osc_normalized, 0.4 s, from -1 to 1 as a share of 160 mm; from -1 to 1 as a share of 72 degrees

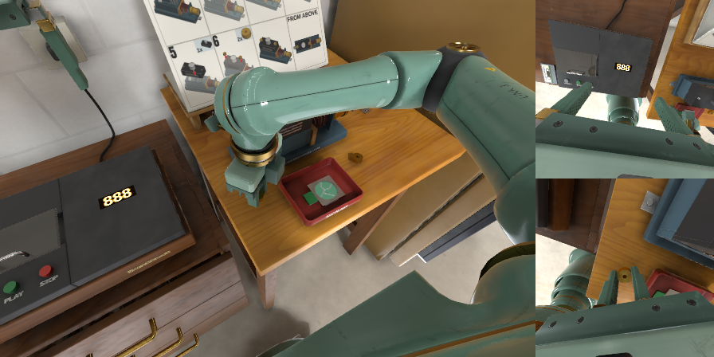R 416 -130 48, 0 0 -100, 62 -79 0, 23. L 557 114 265, 0 0 -100, 0 -100 0, 110. Base. Camera 179 -33 454, 52 -26 -81, -45 -89 0

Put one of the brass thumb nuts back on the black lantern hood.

[0.218, -0.040, 0.502, -0.003, 0.002, 0.277, 1.00, 0.000, 0.000, 0.000, 0.000, 0.000, 0.000, -1.00, 0.000, 0.000, 0.000]
